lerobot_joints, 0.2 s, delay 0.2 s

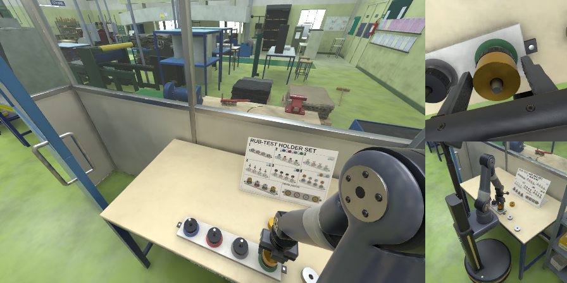R joints -15 25 130 0 26 14, 294 62 73, -1 0 -100, 0 -100 0, 68. Torso joints 534. Base. Camera 21 186 753, 74 29 -61, 37 -93 0
{"j1.pos": -14.7, "j2.pos": 24.7, "j3.pos": 129.7, "j4.pos": 0.4, "j5.pos": 26.1, "j6.pos": 14.4, "grip.pos": 62, "t1.pos": 533.7, "forward.pos": 0.0, "left.pos": 0.0, "turn_left.pos": 0.0}

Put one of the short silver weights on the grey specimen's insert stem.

{"j1.pos": -14.7, "j2.pos": 19.5, "j3.pos": 128.9, "j4.pos": 0.3, "j5.pos": 32.0, "j6.pos": 14.4, "grip.pos": 62, "t1.pos": 533.7, "forward.pos": 0.0, "left.pos": -0.1, "turn_left.pos": 0.0}
